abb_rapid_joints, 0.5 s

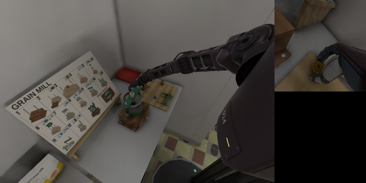R joints 29 46 -55 44 81 -16 -13, 492 -421 23, 0 0 -100, 100 -7 0, 41, tips 12 13 104, 20 66 105, 5 66 105, -8 34 55, -18 33 50. Torso joints 851. Base. Camera 262 182 742, 22 -63 -74, -96 -29 -4
MoveAbsJ [29.1,45.5,-55.1,43.5,80.5,-16.0,-12.5], vmax, fine, tool0;
g_MoveTo 40.9;
Set_thumb [12.3,12.5,104.2];
Set_index [19.6,66.0,105.0];
Set_middle [5.3,66.0,105.0];
Set_ring [-8.3,33.8,55.2];
Set_little [-18.2,32.5,50.0];
Set_torso [851.4];
Set_base [0.0,0.0,0.0];

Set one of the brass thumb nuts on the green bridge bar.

g_MoveTo 25.1;
Set_thumb [12.4,19.7,104.2];
Set_index [19.6,57.4,105.0];
Set_middle [5.3,56.3,105.0];
Set_ring [-8.4,33.8,55.2];
Set_little [-18.1,32.5,50.1];
Set_base [0.0,-0.1,0.0];
